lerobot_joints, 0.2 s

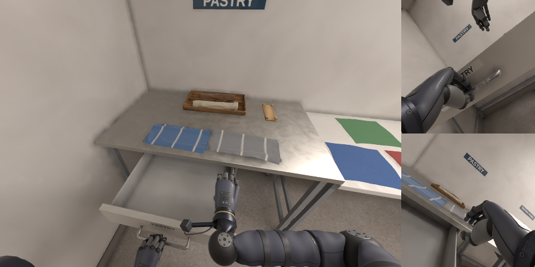R joints 47 21 -98 118 -38 -99 91, 465 5 929, 69 1 -72, 72 2 69, 24, tips 15 27 124, 21 66 125, 4 67 125, -13 67 121, -28 68 110. L joints -49 7 -8 104 16 34 -15, 286 194 756, 76 -1 -64, -64 2 -76, 4, tips 15 -36 124, 21 -55 126, 4 -55 126, -13 -56 122, -28 -51 109. Torso joints 729. Base. Head 11 40. Camera 136 17 1450, 75 15 -64, 20 -98 0
{"right_j1.pos": 46.6, "right_j2.pos": 20.5, "right_j3.pos": -97.9, "right_j4.pos": 118.5, "right_j5.pos": -37.5, "right_j6.pos": -99.3, "right_j7.pos": 90.7, "right_grip.pos": 26, "right_thumb_x.pos": 14.9, "right_thumb_y.pos": 27.0, "right_thumb_z.pos": 124.5, "right_index_x.pos": 21.3, "right_index_y.pos": 66.1, "right_index_z.pos": 125.2, "right_middle_x.pos": 3.8, "right_middle_y.pos": 66.8, "right_middle_z.pos": 124.8, "right_ring_x.pos": -12.6, "right_ring_y.pos": 66.9, "right_ring_z.pos": 121.4, "right_little_x.pos": -27.8, "right_little_y.pos": 68.2, "right_little_z.pos": 109.6, "left_j1.pos": -49.3, "left_j2.pos": 6.6, "left_j3.pos": -7.7, "left_j4.pos": 103.8, "left_j5.pos": 15.8, "left_j6.pos": 33.9, "left_j7.pos": -15.1, "left_grip.pos": 4, "left_thumb_x.pos": 15.4, "left_thumb_y.pos": -36.5, "left_thumb_z.pos": 123.9, "left_index_x.pos": 20.8, "left_index_y.pos": -55.1, "left_index_z.pos": 125.6, "left_middle_x.pos": 4.3, "left_middle_y.pos": -55.3, "left_middle_z.pos": 125.6, "left_ring_x.pos": -13.2, "left_ring_y.pos": -56.4, "left_ring_z.pos": 121.9, "left_little_x.pos": -27.7, "left_little_y.pos": -51.5, "left_little_z.pos": 109.1, "t1.pos": 728.9, "forward.pos": 0.0, "left.pos": 0.0, "turn_left.pos": 0.0, "pan.pos": 11.4, "tilt.pos": 40.0}

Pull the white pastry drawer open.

{"right_j1.pos": 46.5, "right_j2.pos": 20.5, "right_j3.pos": -98.0, "right_j4.pos": 118.7, "right_j5.pos": -37.7, "right_j6.pos": -99.5, "right_j7.pos": 90.6, "right_grip.pos": 26, "right_thumb_x.pos": 14.9, "right_thumb_y.pos": 26.5, "right_thumb_z.pos": 124.5, "right_index_x.pos": 21.2, "right_index_y.pos": 65.6, "right_index_z.pos": 125.1, "right_middle_x.pos": 3.8, "right_middle_y.pos": 66.9, "right_middle_z.pos": 124.8, "right_ring_x.pos": -12.7, "right_ring_y.pos": 67.0, "right_ring_z.pos": 121.4, "right_little_x.pos": -27.7, "right_little_y.pos": 68.4, "right_little_z.pos": 109.6, "left_j1.pos": -50.8, "left_j2.pos": 6.8, "left_j3.pos": -7.9, "left_j4.pos": 104.2, "left_j5.pos": 15.9, "left_j6.pos": 35.1, "left_j7.pos": -14.8, "left_grip.pos": 0, "left_thumb_x.pos": 18.3, "left_thumb_y.pos": -62.9, "left_thumb_z.pos": 111.7, "left_index_x.pos": 19.8, "left_index_y.pos": -39.6, "left_index_z.pos": 118.9, "left_middle_x.pos": 4.7, "left_middle_y.pos": -47.9, "left_middle_z.pos": 121.9, "left_ring_x.pos": -12.5, "left_ring_y.pos": -51.3, "left_ring_z.pos": 119.8, "left_little_x.pos": -26.9, "left_little_y.pos": -50.0, "left_little_z.pos": 108.6, "t1.pos": 729.0, "forward.pos": 0.0, "left.pos": 0.0, "turn_left.pos": 0.0, "pan.pos": 11.4, "tilt.pos": 40.1}
